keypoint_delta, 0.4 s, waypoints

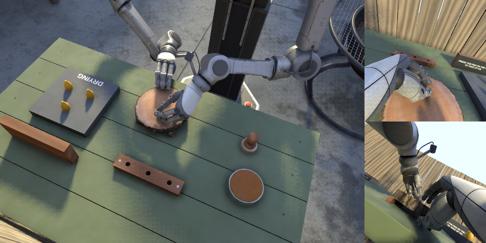R -26 755 615, -9 49 -86, -5 -87 -49, 43, tips 14 23 134, 25 81 136, 6 82 135, -11 83 131. L -41 729 494, -77 64 5, 7 0 100, 5, tips 17 -39 134, 26 -61 135, 7 -60 134, -11 -43 72. Base. Camera 791, 4 85 53, 100 -4 0

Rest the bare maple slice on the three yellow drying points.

R497500473499506503499498498t499495501i500501499m500499500r500500500 L500503499500501506499501496t500500500i500500500m500491504r500500500 B500500500
